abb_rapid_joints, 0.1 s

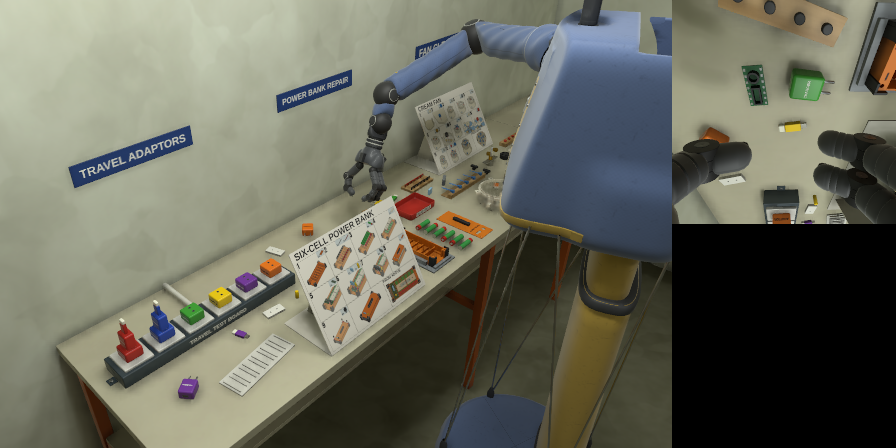R joints 78 53 -102 114 -48 -7 -13, 673 -157 142, 11 43 -89, -93 37 6, 52, tips 0 -38 162, 15 37 163, -15 36 163. Torso joints 917. Base. Camera 22 1451 1134, 35 -77 -54, -91 -41 -1
MoveAbsJ [78.4,53.0,-101.8,114.2,-47.8,-6.8,-12.9], vmax, fine, tool0;
g_MoveTo 51.9;
Set_thumb [0.0,-38.0,161.6];
Set_index [15.2,36.6,163.2];
Set_middle [-15.2,36.2,163.3];
Set_torso [917.1];
Set_base [0.0,0.0,0.0];

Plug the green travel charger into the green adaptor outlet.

MoveAbsJ [82.2,46.9,-105.6,110.1,-55.2,-1.1,-33.7], vmax, fine, tool0;
g_MoveTo 51.7;
Set_thumb [0.0,-37.9,161.6];
Set_index [15.2,36.1,163.1];
Set_middle [-15.2,36.2,162.8];
Set_torso [918.0];
